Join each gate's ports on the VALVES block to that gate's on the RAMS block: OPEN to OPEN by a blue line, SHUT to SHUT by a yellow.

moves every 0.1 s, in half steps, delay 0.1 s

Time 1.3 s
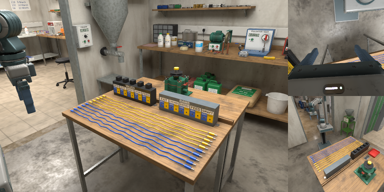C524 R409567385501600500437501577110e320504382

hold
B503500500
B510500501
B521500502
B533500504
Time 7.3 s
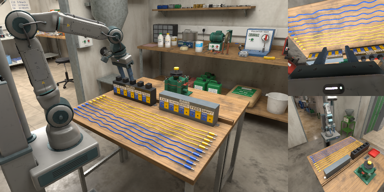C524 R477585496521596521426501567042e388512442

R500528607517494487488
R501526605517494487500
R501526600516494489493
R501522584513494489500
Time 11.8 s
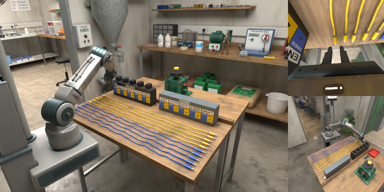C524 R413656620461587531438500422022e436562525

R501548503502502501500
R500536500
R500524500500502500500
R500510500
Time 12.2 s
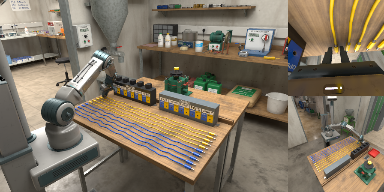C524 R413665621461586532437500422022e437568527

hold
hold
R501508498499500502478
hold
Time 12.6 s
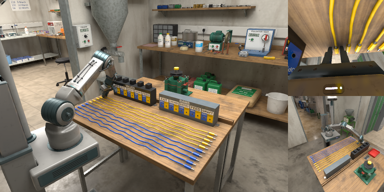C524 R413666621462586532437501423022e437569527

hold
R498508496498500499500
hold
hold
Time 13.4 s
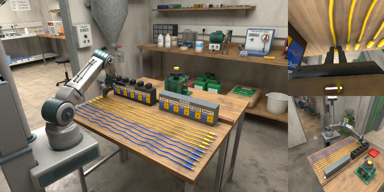C524 R414662621462586533435500424012e437565525

R516398477498528499500
R518408473498534499500
R515430474500536500500
R513450473500538500500
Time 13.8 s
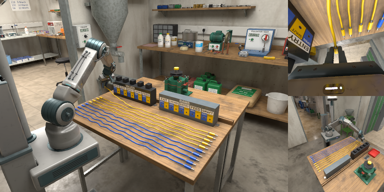C524 R417641616469587539422500438012e432548516

R512462475500538500500
R512466475500538500500
R514468476498538499500
R512470475498538499500
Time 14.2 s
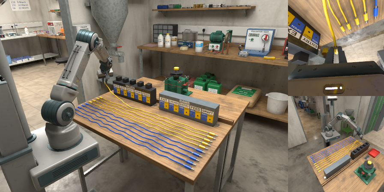C524 R419632611480586547408500461012e425536507

R512474475498538499500
R516478472500540500500
R520484474500540500500
R520492474498538499500
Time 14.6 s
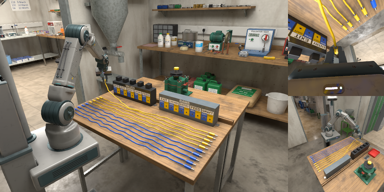C524 R422627605494587550401500488012e415529502

R522502474498538499500
R527510474500540500500
R532524473500540500500
R537536473498538499500
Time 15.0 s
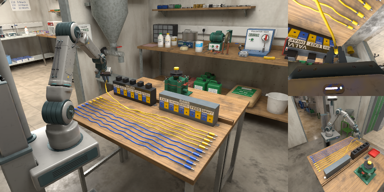C524 R427626600507587550401500515012e406526500

R540548472498538499500
R542558472500540500500
R546566474501540498500
R548570477501536498500
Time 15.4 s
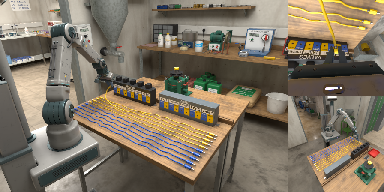C524 R435636595520587545409499542012e399529504

R549570496498530499500
R550566513498522499500
R545556531500512500500
R535542532
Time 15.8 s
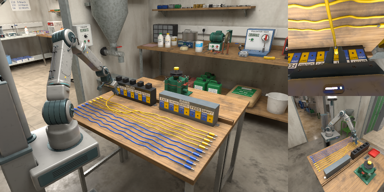C524 R445650593530587539420500561012e396538515

R518522520
hold
R499498502
hold
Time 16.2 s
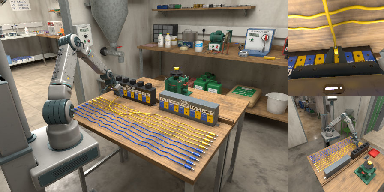C524 R449656598531587539422500562012e399543520

hold
hold
R503500511
R506500525500502500500
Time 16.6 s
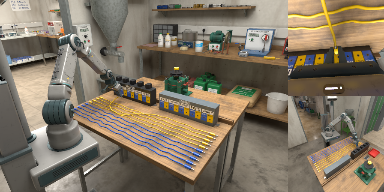C524 R449656598531587539421500562012e399543520

R509502524
R510500518
R510498511
R508500510
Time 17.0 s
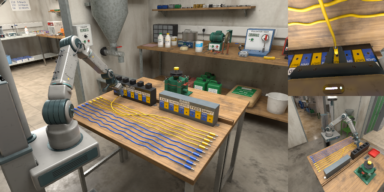C524 R451656602531587539422500563012e400546522

R507500511
R509500512
R508500510
R508500510
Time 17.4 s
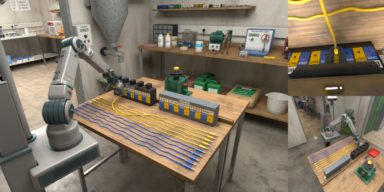C524 R453656605531587539422500563012e401547523

hold
hold
hold
R508500510
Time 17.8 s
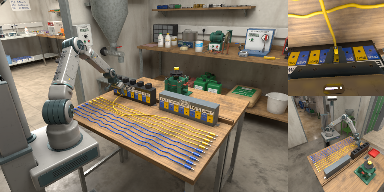C524 R453656606531587539422500563012e402548524

R514500515503500499500
R518502520504500498500
R521500524
R517500522501500498500
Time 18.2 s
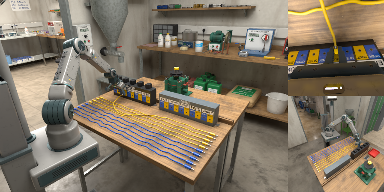C524 R455656607531587539422500563012e403549525

R513498517500500500500
R507498511
R502498504506500497500
R502496501
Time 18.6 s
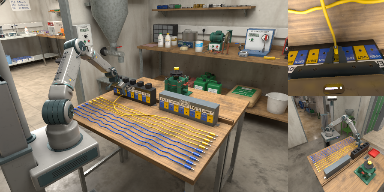C524 R455656607530588537422501563012e404550525

hold
hold
R501496498
R499496497
hold
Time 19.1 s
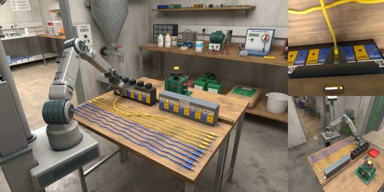C524 R455656607531587539422500562012e403549525

hold
R499496497500500500510
hold
hold
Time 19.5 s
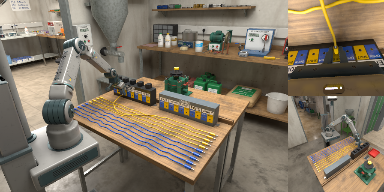C524 R455656607531587539422500562022e403549524

hold
R493490491
R484468476
R487450455500502500500
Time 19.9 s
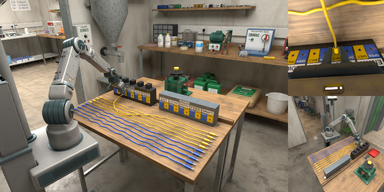C524 R454654606531587539422500562022e402548524

R502444434500508500500
R524454419500514500500
R546466411500518500500
R559478407500520500500
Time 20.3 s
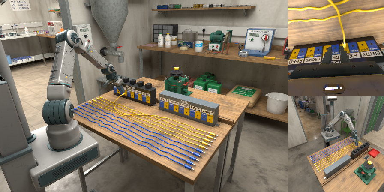C524 R456644592534586537426500567022e399537514

R566482407500522500500
R568484408500524500500
R572484410498524499500
R574488414497526501500
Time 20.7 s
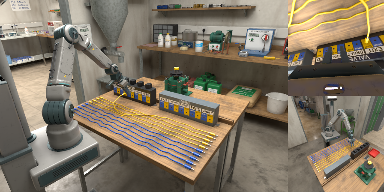C524 R469640573539586532438499578022e402531506

R577490416499528502500e514492488
R581492418500532500500e516496493
R582492420500532500500e520500498
R585494422498532499500e527504502
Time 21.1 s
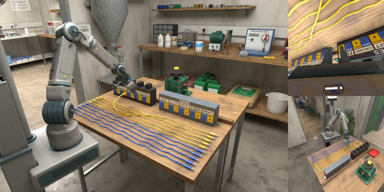C524 R485638556545587523455500589022e406528503

R587496423498534499500e530510508
R589498424500534500500e532514512
R589500427500536500500e537518517
R589500427500536500500e540522519
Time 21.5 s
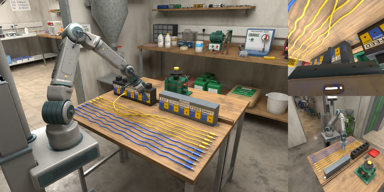C524 R504637540548587512478500597022e412530504

R589500427500536500500e543526518
R589500427500536500500e547530518
R590500430498536499500
R590500430498534499500
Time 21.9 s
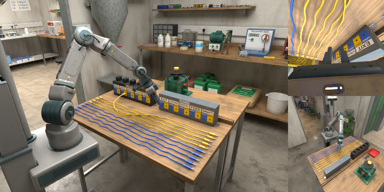C524 R522637525549587499503500600022e421535507

R590502430500534500500
R592506431501532498500
R591510433501530498500
R591514435500530500500
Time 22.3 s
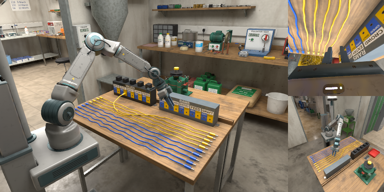C524 R541638511548587487527500596022e434543510

R591516435500528500500
R592520438498526499500
R591524440499524497500
R592528443501522498500
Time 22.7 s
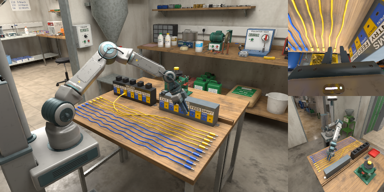C524 R560642497544587477545500589022e450555510

R592532443500520500500
R591536444500516500500
R590540449500514500500
R582538455501512498500
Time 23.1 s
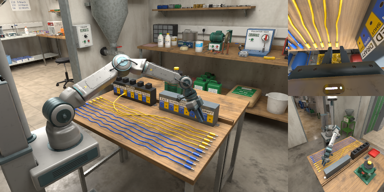C524 R578649486541587471557500582022e468571504

R568532463501510498500
R544522477501506498500
R519510491
hold
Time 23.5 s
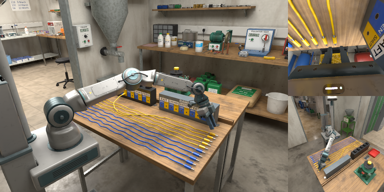C524 R590656479539587469562500578022e481586493

hold
hold
R491512504
R480522507
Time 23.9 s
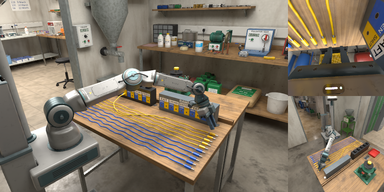C524 R590656479539587469562500578022e481587492

R482532508
R490532506498500499500
R497530501
R498522499
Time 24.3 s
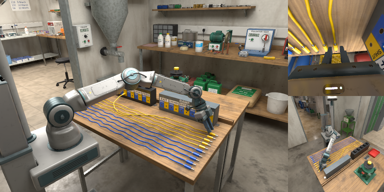C524 R587662481539586469562500578022e479587496

hold
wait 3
R500500500
R500502500
R500504500
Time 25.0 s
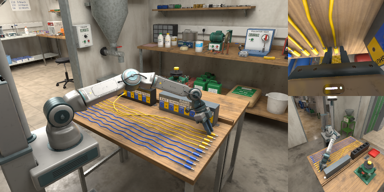C524 R587664480539586469562500578022e479589496

R500504500
hold
hold
hold
R500504500
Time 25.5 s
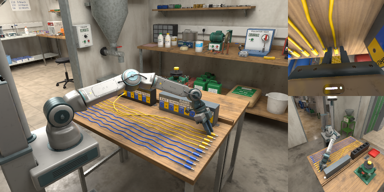C524 R587665480539586469562500578022e479589496

R500506500
hold
hold
hold
R500504500
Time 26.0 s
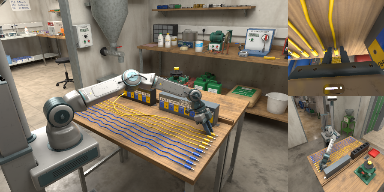C524 R587665480539586469562500578022e480589496

R500506500
hold
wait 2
R500504500502500501478
hold
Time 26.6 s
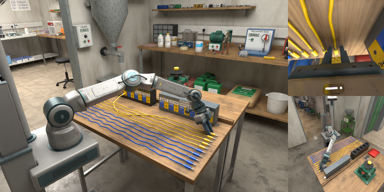C524 R587666481540586469562500578022e480590496

R500504500500500500500
hold
hold
hold
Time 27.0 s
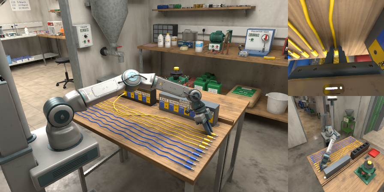C524 R587666480540586469562500578013e480590496

R500504500500500500510
R500504500500500500506
hold
hold
R500502500
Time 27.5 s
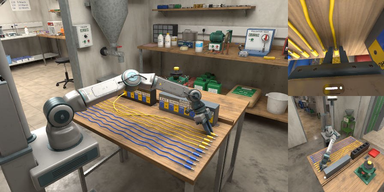C524 R587666480540586469562500579019e479590496

R500498500
R504496498
R511496493
R513500489
R509506493
